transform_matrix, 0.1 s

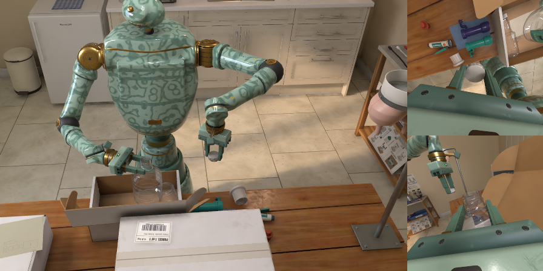R 486 -27 281, 39 92 0, 92 -39 0, 47. L 454 228 293, 1 -1 -100, -49 -87 1, 41. Base. Camera 1565 88 1285, -78 7 -63, 8 100 1
right matrix: -0.003 0.923 0.385 0.486 -0.001 -0.385 0.923 -0.027 1.000 0.002 0.002 0.281; gripper: 0.047
left matrix: 0.870 -0.493 0.007 0.454 -0.493 -0.870 -0.011 0.228 0.012 0.006 -1.000 0.293; gripper: 0.041
base: 0.000 0.000 0.000

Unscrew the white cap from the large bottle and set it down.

right matrix: -0.003 0.923 0.386 0.486 -0.002 -0.386 0.923 -0.028 1.000 0.002 0.003 0.281; gripper: 0.030
left matrix: 0.793 -0.609 0.010 0.449 -0.609 -0.793 -0.005 0.269 0.011 -0.002 -1.000 0.261; gripper: 0.024
